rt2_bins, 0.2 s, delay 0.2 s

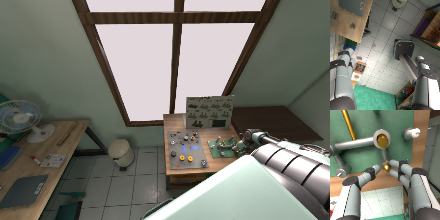R 201 -676 53, -3 -5 -100, -48 -87 6, 18, tips 0 -18 146, 12 18 147, -12 17 147. L 389 452 521, 1 -1 -100, 0 -100 1, 126, tips 0 75 145, 12 -74 147, -12 -74 147. Base. Head -26 46. Camera 125 -35 862, 63 -30 -72, -43 -90 0

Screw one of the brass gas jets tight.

0 127 128 128 128 128 128 237 128 132 128 128 124 128 128 124 128 128 128 128 128 128 128 0 128 128 128 128 128 128 128 128 128 128 128 128 128 128
